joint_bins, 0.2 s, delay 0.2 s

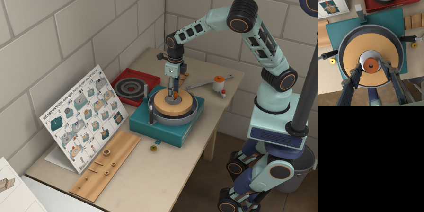R joints -44 33 -52 115 34 49 -24, 465 14 962, 1 0 -100, -5 -100 0, 55. Torso joints 381. Base. Camera 90 1328 2032, 25 -72 -64, -95 -33 1

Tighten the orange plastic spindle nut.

148 120 153 128 111 123 51 102 128 128 128 128
